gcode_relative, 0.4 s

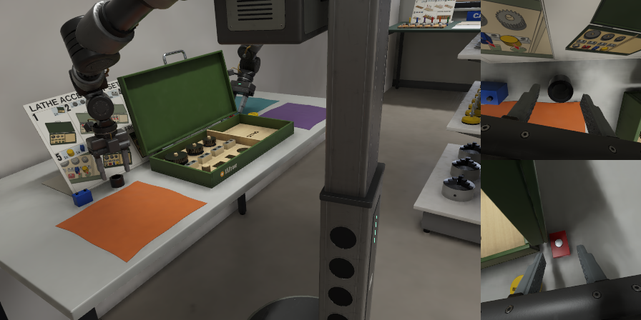R 488 -538 53, 15 55 -82, 97 -25 1, 50. L 570 107 47, 0 -1 -100, -41 -91 1, 64. Base. Camera -265 860 530, 43 -80 -41, -89 -44 -7

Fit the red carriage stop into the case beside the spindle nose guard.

T1 G91 G1 X1.1 Y7.1 Z-10.8
T2 G91 G1 X0.7 Y-0.6 Z-12.7 A0.4 B0.3 C0.0 S64.3
